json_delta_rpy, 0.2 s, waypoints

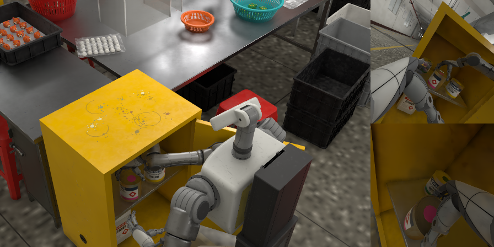R 630 33 123, -2 3 -100, 82 57 0, 104, tips 8 -20 128, 25 103 135, 6 105 135, -11 103 131. L 358 152 165, 40 -86 -31, -91 -37 -17, 104, tips 7 25 126, 24 -127 125, 6 -127 126, -11 -127 122. Camera -510 966 1797, 49 -57 -66, -73 -68 5

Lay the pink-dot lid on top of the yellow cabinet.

{"right": {"position": {"x": 0.1, "y": 0.0, "z": 3.0}, "rotation": {"roll": 0.3, "pitch": -0.3, "yaw": -1.0}, "thumb": {"thumb_x": -1.1, "thumb_y": 0.9, "thumb_z": -0.3}, "index": {"index_x": 0.1, "index_y": -1.9, "index_z": 0.2}, "middle": {"middle_x": 0.1, "middle_y": -1.1, "middle_z": 0.2}, "ring": {"ring_x": 0.0, "ring_y": -1.9, "ring_z": 0.0}}, "left": {"position": {"x": 0.0, "y": 0.2, "z": -0.2}, "thumb": {"thumb_x": -0.3, "thumb_y": 0.2, "thumb_z": -0.7}, "index": {"index_x": -0.1, "index_y": -0.6, "index_z": -0.5}, "middle": {"middle_x": 0.4, "middle_y": -0.9, "middle_z": -0.6}, "ring": {"ring_x": -0.7, "ring_y": -0.4, "ring_z": 0.6}}}
